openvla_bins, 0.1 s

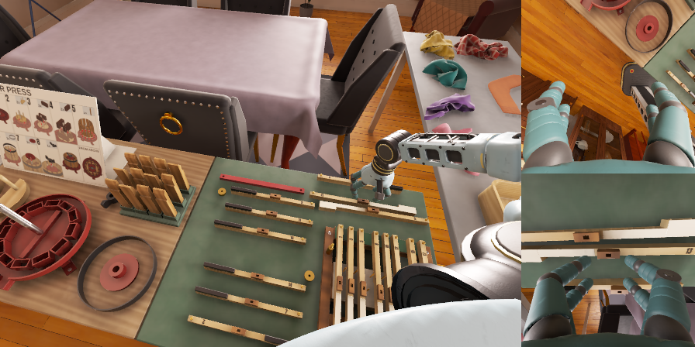R 332 58 808, 2 56 83, -97 -18 14, 44, tips 18 -30 131, 19 30 131, -19 30 131, -19 -30 131. L -489 204 294, 0 61 79, 91 -33 25, 112, tips 19 66 131, 19 -66 131, -19 -66 131, -19 66 131. Base. Camera 729, 0 -61 -79

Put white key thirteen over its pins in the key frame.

128 130 130 128 128 128 101 128 128 128 128 128 128 128 128 128 128 128 128 128 128 128 128 128 128 255 128 128 128 128 128 128 128 128 128 128 128 128 128 128 128
